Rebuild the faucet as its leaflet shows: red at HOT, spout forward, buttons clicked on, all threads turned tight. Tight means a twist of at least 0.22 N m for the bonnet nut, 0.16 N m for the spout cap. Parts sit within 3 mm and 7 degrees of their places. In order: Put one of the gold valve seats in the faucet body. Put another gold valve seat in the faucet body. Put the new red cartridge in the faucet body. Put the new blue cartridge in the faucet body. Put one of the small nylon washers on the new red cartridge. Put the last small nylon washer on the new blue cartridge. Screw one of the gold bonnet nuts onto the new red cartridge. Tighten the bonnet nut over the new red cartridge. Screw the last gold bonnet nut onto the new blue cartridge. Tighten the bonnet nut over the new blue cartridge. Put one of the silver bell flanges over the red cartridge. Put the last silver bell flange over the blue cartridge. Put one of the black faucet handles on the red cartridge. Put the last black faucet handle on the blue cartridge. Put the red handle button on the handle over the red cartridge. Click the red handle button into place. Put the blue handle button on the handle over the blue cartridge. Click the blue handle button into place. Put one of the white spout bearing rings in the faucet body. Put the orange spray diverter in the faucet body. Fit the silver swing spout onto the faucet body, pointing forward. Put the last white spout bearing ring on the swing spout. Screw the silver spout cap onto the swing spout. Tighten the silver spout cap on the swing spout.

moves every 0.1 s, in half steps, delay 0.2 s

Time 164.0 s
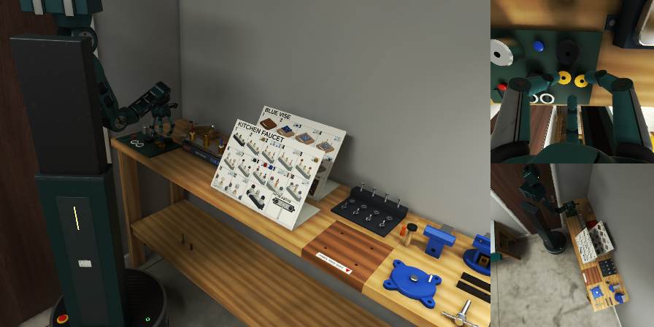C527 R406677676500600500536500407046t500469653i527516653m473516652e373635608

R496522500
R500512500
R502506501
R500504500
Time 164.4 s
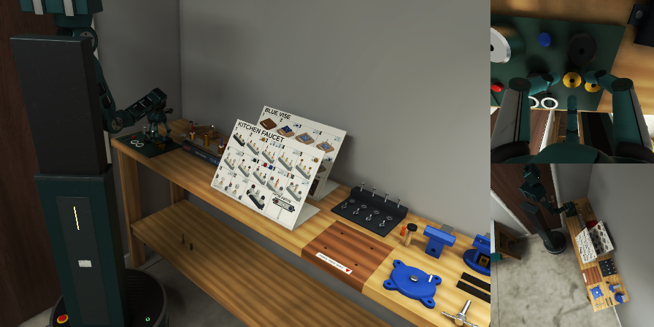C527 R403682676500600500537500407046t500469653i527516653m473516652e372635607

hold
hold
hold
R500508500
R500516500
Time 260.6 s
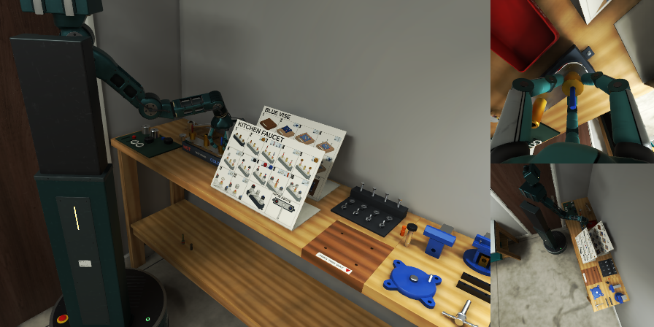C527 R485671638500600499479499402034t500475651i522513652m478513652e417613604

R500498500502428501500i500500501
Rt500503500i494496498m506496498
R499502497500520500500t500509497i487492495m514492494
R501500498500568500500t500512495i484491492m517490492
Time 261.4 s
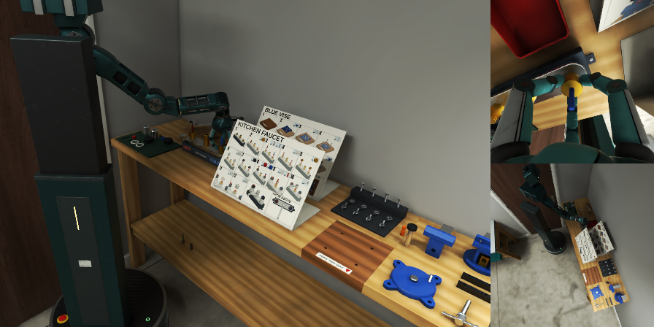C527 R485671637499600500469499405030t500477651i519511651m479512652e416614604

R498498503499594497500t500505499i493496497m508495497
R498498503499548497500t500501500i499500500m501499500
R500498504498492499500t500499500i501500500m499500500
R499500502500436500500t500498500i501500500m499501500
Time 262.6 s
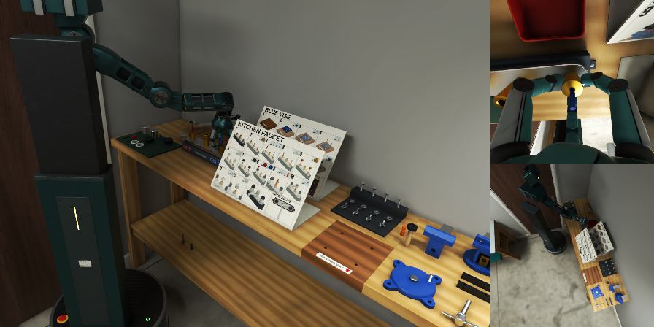C527 R485671638499600500528500404035t500475652i522513652m477513652e427601605

R500500500500582500500t500508496i487493494m513492494
R497500501501604498500t500507497i489494495
R497500501501610498500t500508496i488493494m515491493
R499498502500612500500t500509496i487492494
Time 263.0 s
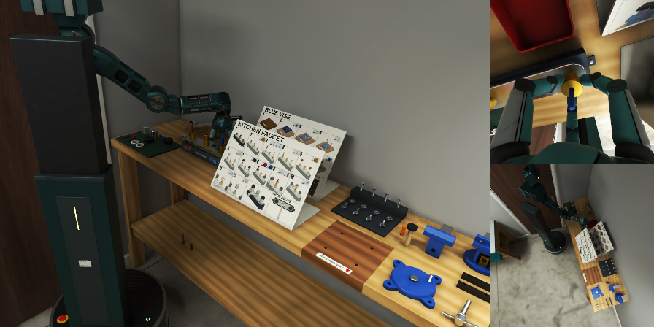C527 R485671637499600500480500402030t500477651i519511651m479512652e418612604

R499498502500610500500t500508497i489494495m513493494
R500498504499576497500t500503499i495497498m505497498
R500498504499528497500t500499500i501500500m499500500
R501500503500468500500m499501500
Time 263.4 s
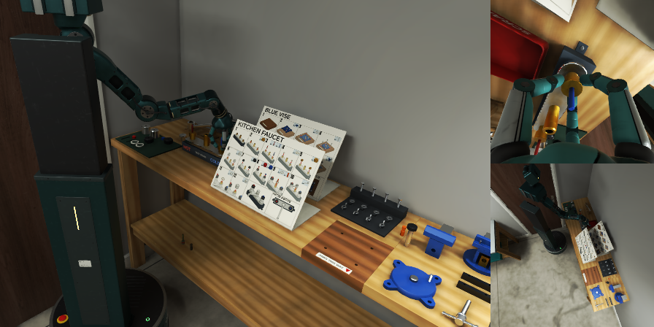C527 R485671637499600500421500439031t500477651i520511651m479512652e409620605

R500500500500418500500t500498500i500500499
R500500500500394500500t500499500
R502500501500388500500
R502500501500392500500t500501500m499500500
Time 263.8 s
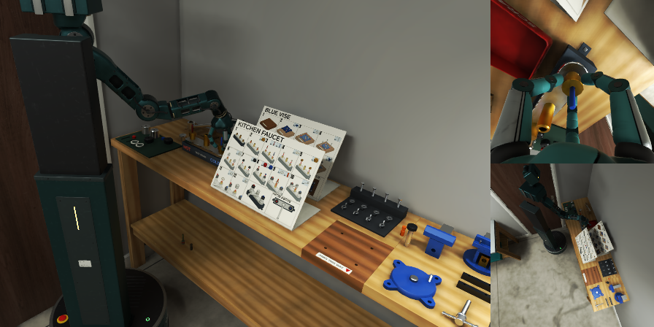C527 R484671637499600500456500410034t500475651i522513651m478513652e413616604

R502498501500400500500
R500498500500422500500t500499501i502501501
R500498500503460499500t500501500i498499500m504498499
R500500500502508501500t500505498i492495497m510494496
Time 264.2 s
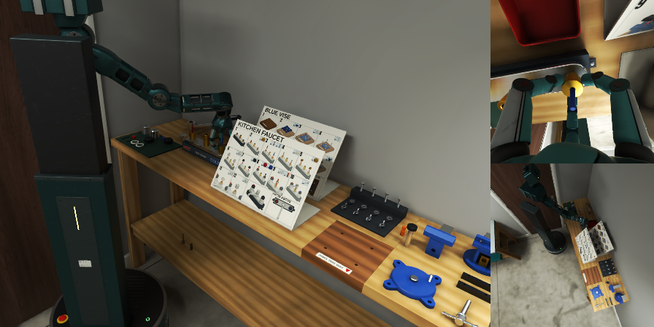C527 R485671638500600499524499403035t500475651i522513651m477513652e426603605

R501500498500560500500t500510496i486492494m515491493
R500500500498592499500
R497500501500608500500t500505498i493496497m511494496
R499500502500612500500t500507497i492495496m512493495
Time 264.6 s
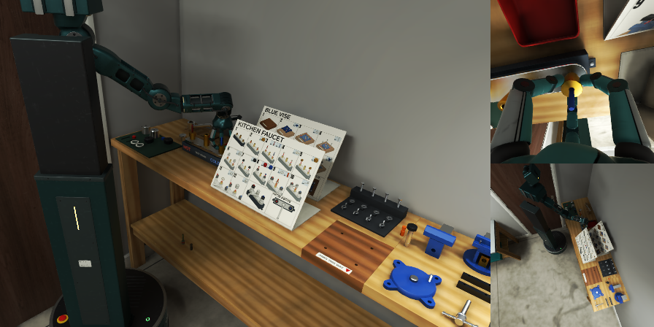C527 R485671637499600500492500400030t500477651i519511650m479512651e420610604

R499500502500614500500t500508497i490494496m513492494
R498498503499600497500t500509497i489493495m514492494
R500498504499558497500
R501498503499520497500
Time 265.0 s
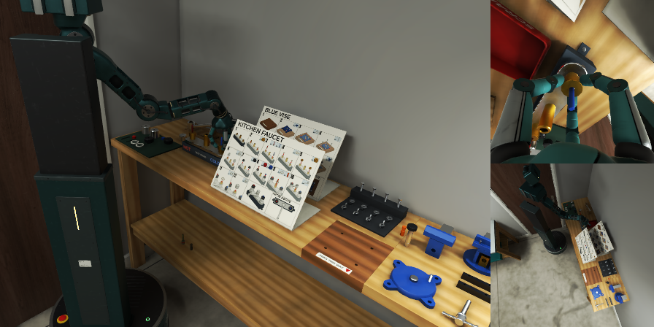C527 R485671637499600500424500435030t500477651i520511651m479512651e409619605

hold
R501500503500500500500m514492493
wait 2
Rt500506498i492495497m509494496
R501500503500490500500t500501499i498499499m502499499
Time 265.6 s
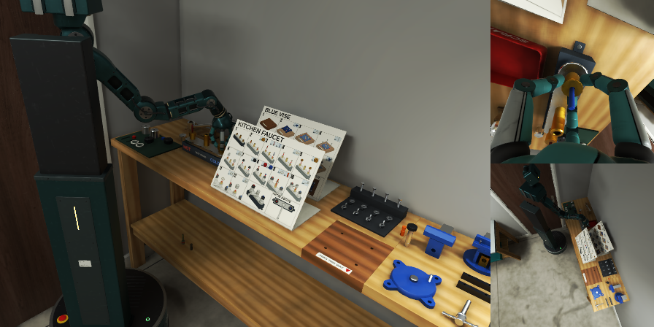C527 R485671637500600501418500442030t500477651i520512651m479512651e408620606

R499500502499450502500t500499500i501500500m499500500
R499500502497410501500t500498500i501501500m499501500
R502502501500390500500
R502500501502388501500
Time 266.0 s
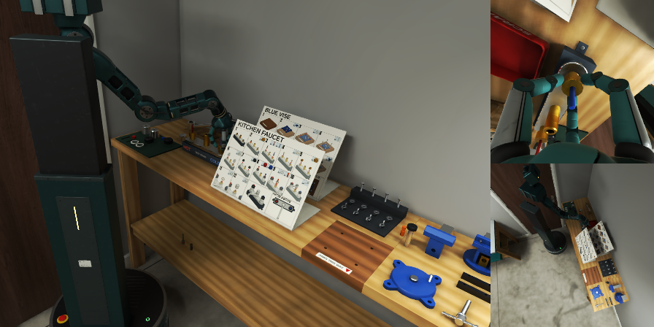C527 R484671637500600499442499419034t500475651i522513651m478513652e411618605

R500498500502394501500
R501498498500400500500
R500500500500428500500i499499499
R502498501500466500500
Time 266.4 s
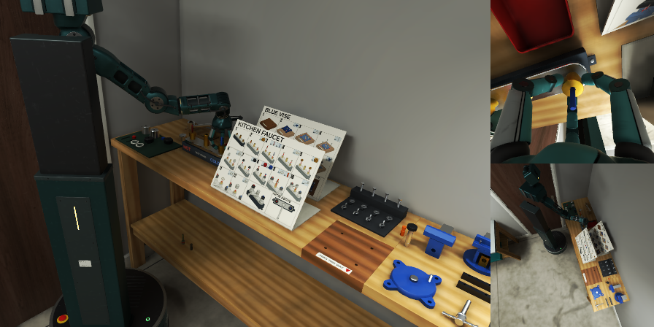C527 R485671637500600499515500401035t500475651i522513651m477513652e424605605

R500500500
Rt500498502i503501502m498501501
Rt500502502i499499502
Rt500503501
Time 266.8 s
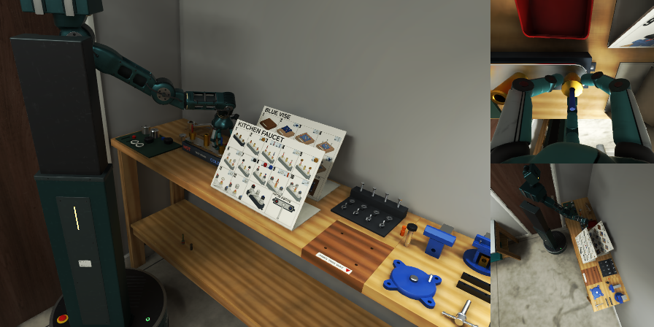C527 R485671638500600499530500405035t500474652i522513651m477513652e427601606

Rt500506500i496498500
Rt500502499i495497500
Rt500503499i498499499m502499499
Rt500519491i477487487m523487488
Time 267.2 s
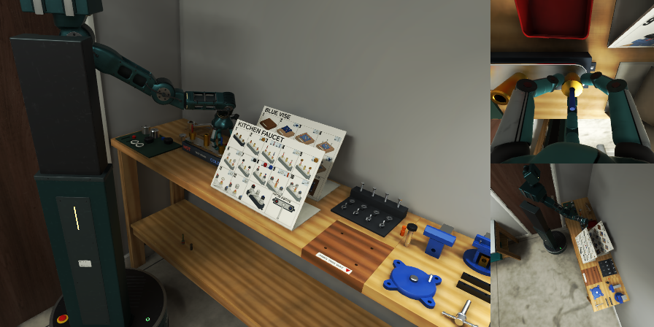C527 R485671638500600500530500405034t500477653i521512653m476514653e427601606

R498500499t500533480i463478470m538478472
Rt500531481i464479472m535480475
R498498499500522500500t500530482i465480473m534481476
R498498499500556500500
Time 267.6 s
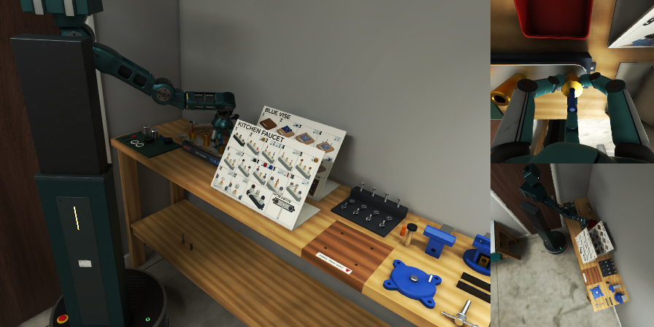C527 R485671638500600499530500405028t500479652i519511652m479512651e427601606

R498498499501578498500
R498498499501584498500t500531481i464479471m536479474
R498498499500586500500t500534477i460477465m539477469
R497498501500586500500t500538474i457475460m542476464
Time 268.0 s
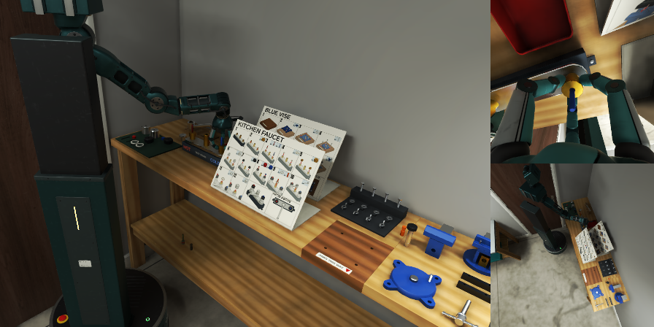C527 R485671638500600500481500402028t500479652i519511652m479512651e418612604

R497496501500586500500t500539472i456474457m544475461
R497496501500586500500
R497496501499566497500
R497496501499532497500
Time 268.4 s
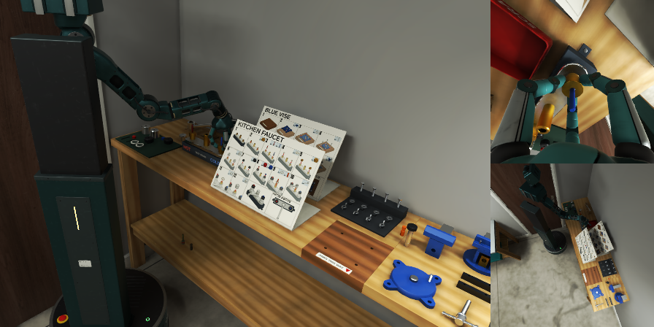C527 R485671637499600500428500431027t500480651i519511651m480512651e410619605

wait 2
Rt500529483i465479473m534481476
Rt500509496i488493494m511493495
R499496502500504500500t500499500i500500501m500500501
Rt500499500i501500500m499500500
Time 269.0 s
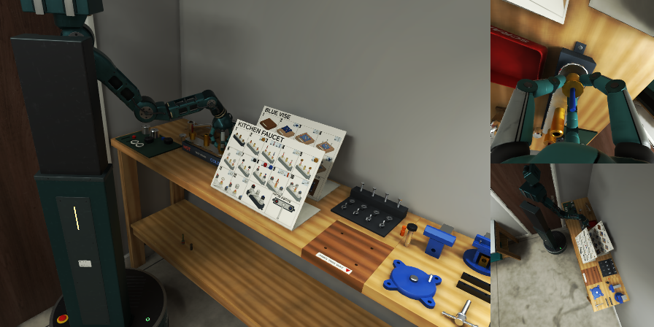C527 R485671637500600500420500440028t500479651i519511652m479512651e408620606

Rt500499500i501500500m499501500
Rt500498499i501500499m499501499
Rt500495500i503502499m496502500
Rt500494500i504502499m495503500
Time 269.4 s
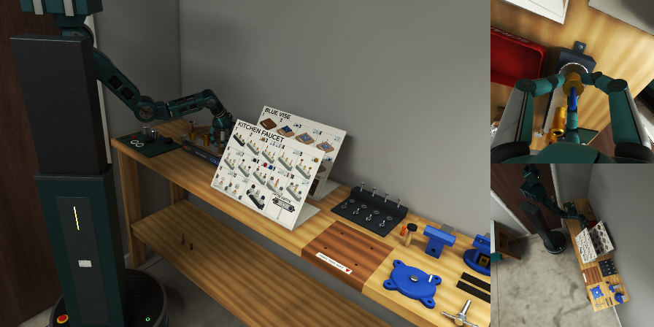C527 R485671638500600500419500442033t500477652i522513653m477513652e408620606

R498500499t500495501i504502500m496502501
Rm499500501
Ri501500501
hold
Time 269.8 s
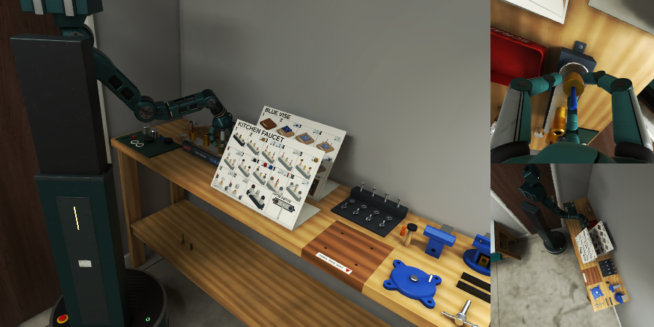C527 R485671638500600500419500442044t500471652i526515652m473516652e408620606

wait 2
R500486500
R500466500
R500440500t500499500
R498420499
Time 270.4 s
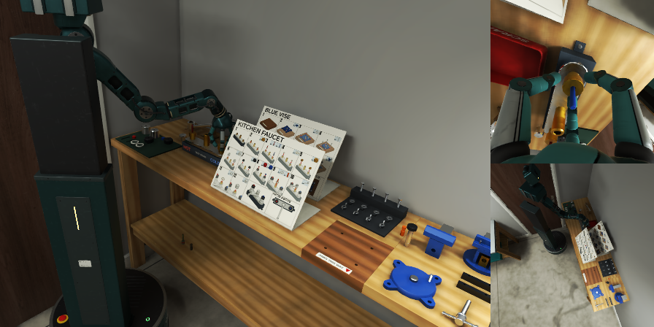C527 R485669638500600500419500442044t500470652i526515653m474515652e409620606

R500408500
R499408502t500497500i502501500m498501500
R491426506499498502500t500493500i506503500m494504500
R481446514499496502500
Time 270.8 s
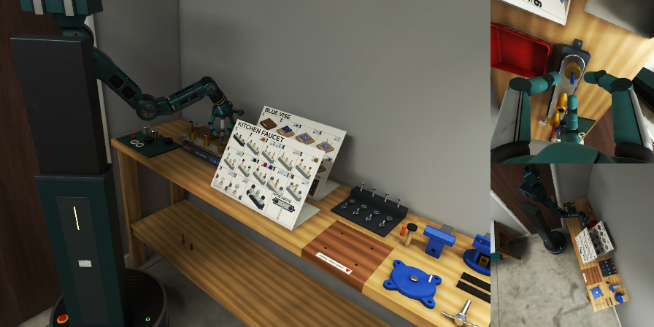C527 R485652638501600500419501442044t500470652i526515653m474515652e412617607

R460474529499488502500
R440496545500482500500
R421512556500476500500
R411518564500474500500
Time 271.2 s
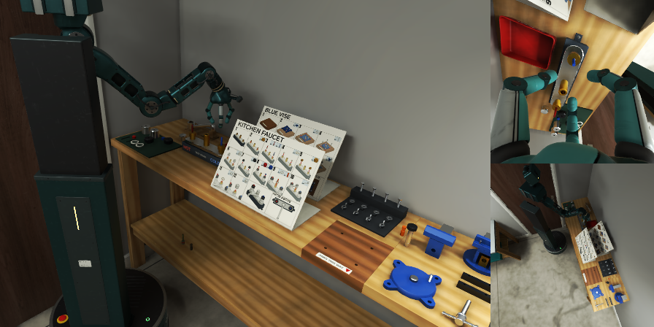C527 R479642642500600500422500437057t500463652i532518653m468518652e410617610

R409520565501472503500
R410520566501470503500
R410520566500470500500
R410522566500470500500
